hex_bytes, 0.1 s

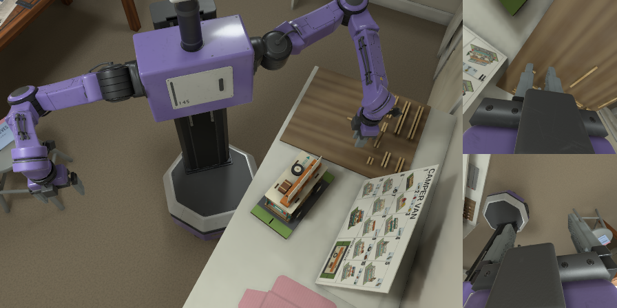R -515 1067 479, 0 100 0, -97 0 -24, 94. L 397 1170 711, -3 100 -2, -1 2 100, 24. Base. Camera 1298, -2 87 49, 100 3 0

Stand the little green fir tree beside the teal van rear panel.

8008008008008008000007AD8417E57E68039D8BDE800800800
